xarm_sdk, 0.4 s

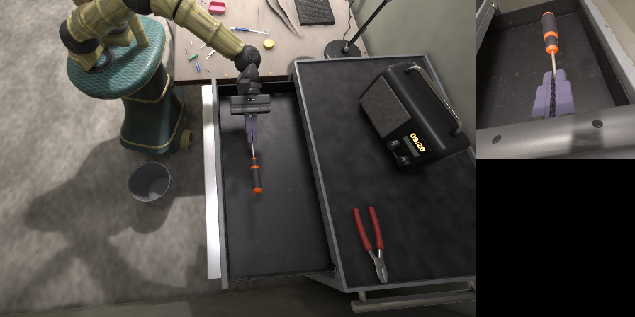R 334 669 966, 88 25 -41, 28 -96 1, 3. Camera 625 678 1553, -35 -6 -93, -20 98 2
arm.set_servo_cartesian([334.4, 669.0, 965.9, 179.1, -66.0, 17.0])
arm.set_gripper_position(21)

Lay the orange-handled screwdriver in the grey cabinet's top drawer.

arm.set_servo_cartesian([336.3, 656.7, 899.5, 179.1, -66.1, 17.0])
arm.set_gripper_position(4)
